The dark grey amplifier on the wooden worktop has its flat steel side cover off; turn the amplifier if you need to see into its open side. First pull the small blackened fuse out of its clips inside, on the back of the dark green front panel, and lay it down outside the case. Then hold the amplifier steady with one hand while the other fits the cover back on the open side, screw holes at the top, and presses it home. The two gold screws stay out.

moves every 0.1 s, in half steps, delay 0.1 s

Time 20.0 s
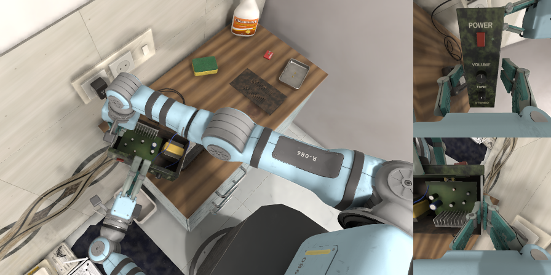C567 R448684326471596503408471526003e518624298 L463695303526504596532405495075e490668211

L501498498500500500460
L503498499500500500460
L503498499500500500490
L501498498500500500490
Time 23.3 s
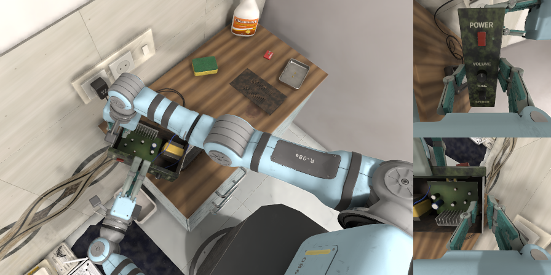C567 R449684326471596503408471526020e520629297 L462695302526506596533405498065e491669211

hold
R504496497
hold
hold
hold
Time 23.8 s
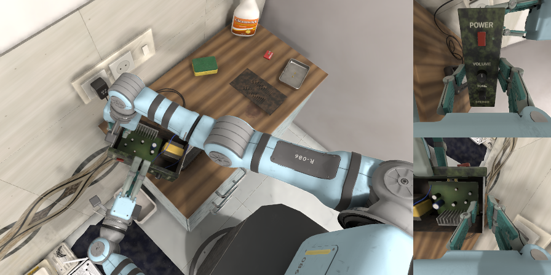C567 R449684326471596503408471526020e520630297 L462695302526506596533405498065e491669211

R504492497
R505484498
R508476497
R513468497
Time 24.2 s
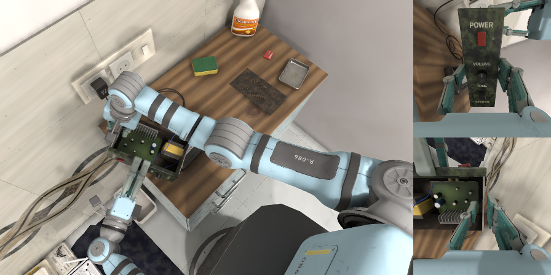C567 R450681326470595503408471526020e520632297 L462695302526506596533405498065e491669211

R516462495498502499500
R521462490496504500508
R528474485493510501500
R532490481487518503500
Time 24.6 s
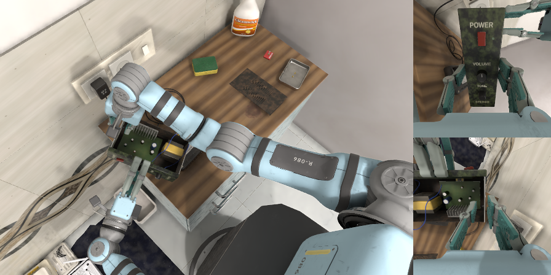C567 R454673324470595502409471531028e522637296 L462695302526506596533405498065e491669211

R540506475483524502500
R544516471479528502500
R541520472479528502500
R536520474481524502500
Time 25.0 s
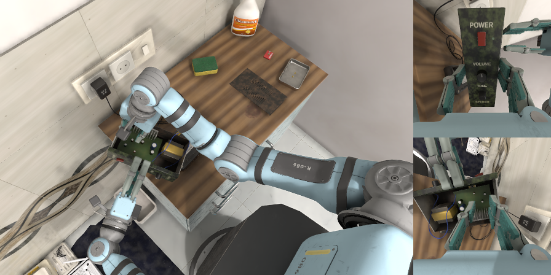C567 R462676319466594495419473552028e528649293 L462695302526506596533405498065e491669211

R527516478487516500500
R516510486491510500500
R508504493496506500500
hold
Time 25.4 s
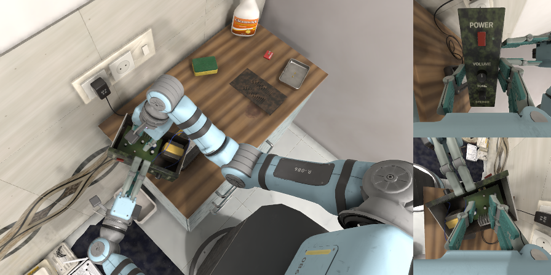C567 R466678316465593492424476561028e531654292 L462695302526506596533405498065e491669211

hold
hold
hold
R499504497
R495510497
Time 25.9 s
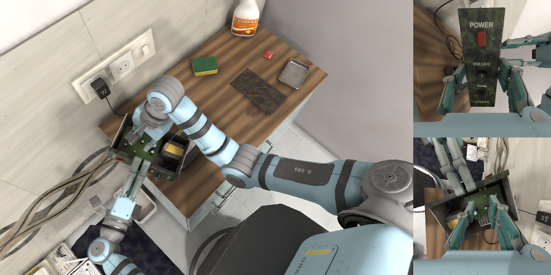C567 R466678316465593492424477561028e531654292 L462695302526506596533405498065e491669211

R492520498497500501500
R488526496
R486532497
R486534497
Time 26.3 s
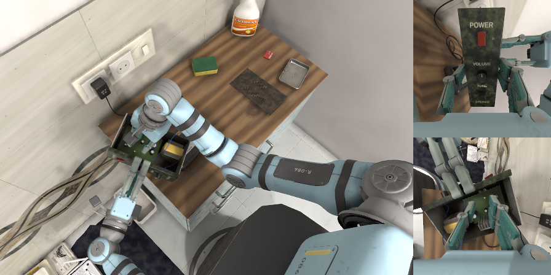C567 R464684316465593490424478561028e531654292 L462695302526506596533405498065e491669211

R488532496499502502500
R489528494
R491520495
R495514497
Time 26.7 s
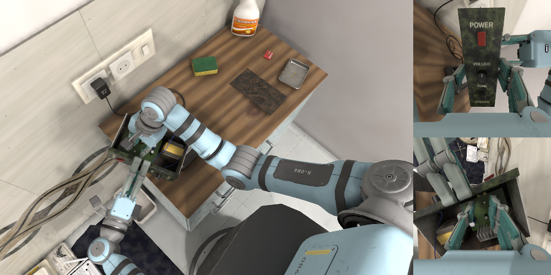C567 R461691315465593490424478562028e531654291 L462695302526506596533405498065e491669211

R496508498
R499504497
hold
hold
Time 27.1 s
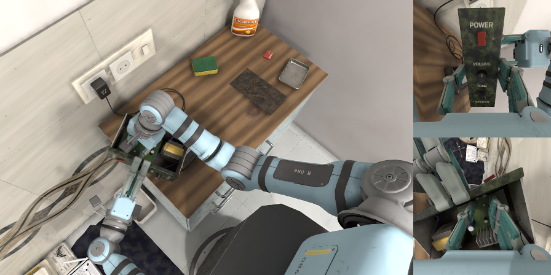C567 R460693315465593490425478562028e531655291 L462695302526506596533405498065e491669211

hold
R500498496
R499498493500498500495
R499498493
R498496490
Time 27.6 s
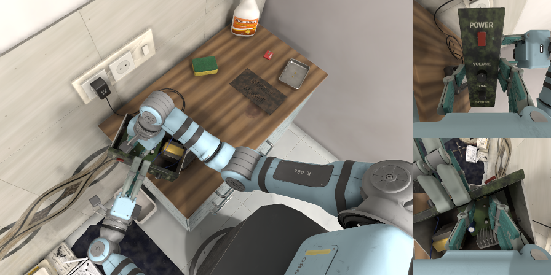C567 R460693314465593490424478561023e530655290 L462695302526506596533405498065e491669211

R499496488
R499498488
R499498488
hold
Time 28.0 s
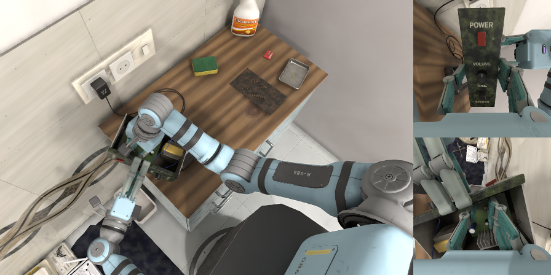C567 R459692313465593490424477561023e530655289 L462695302526506596533406498065e491669210

R499498493497500501500
R501498494497500501490
R501498494
hold
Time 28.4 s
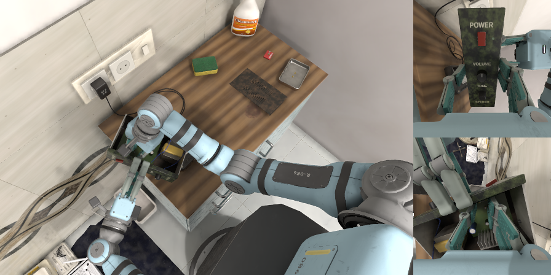C567 R459692313464593490424477561019e530655289 L462695302526506596533406497065e491669210

hold
hold
hold
R501500494497500501500 L503494504
R503500495
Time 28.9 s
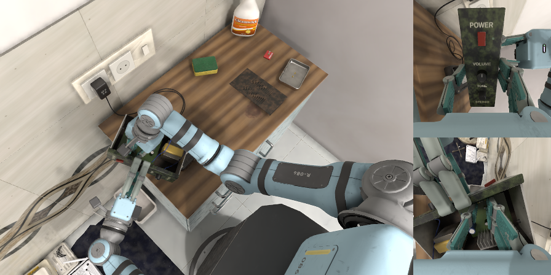C567 R459692313464593491425477562018e530655289 L462695302525506597533406498065e491669210

R505500496496502500500
R505500498496504500500
R506500501496506498500
R507500504496508498500
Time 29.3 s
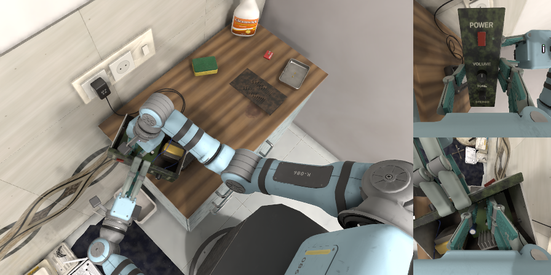C567 R460693313464593490427479565018e531655290 L462695302526506596533405498065e491669211

R508500506496510500500
R508500506497510501500
R507502508498510499500
R508502511498510499500
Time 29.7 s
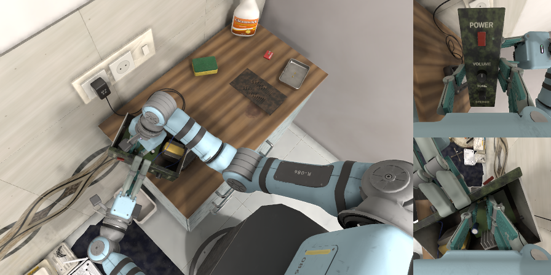C567 R461693314463592489432481571018e532656290 L463695303526507596532405498065e490669211

R508502511498510499500
R508502511500508500500
R508502511501506498500
R508502511503506499500
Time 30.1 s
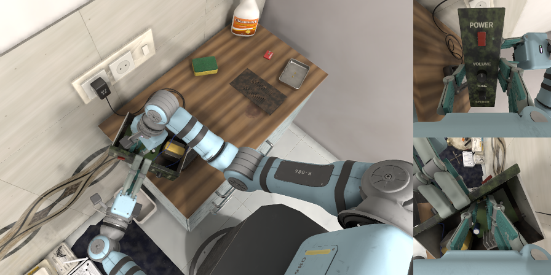C567 R461693315462592488435483574018e532656291 L463695303527507596532405498065e490668212

hold
hold
hold
R500498500501500498500
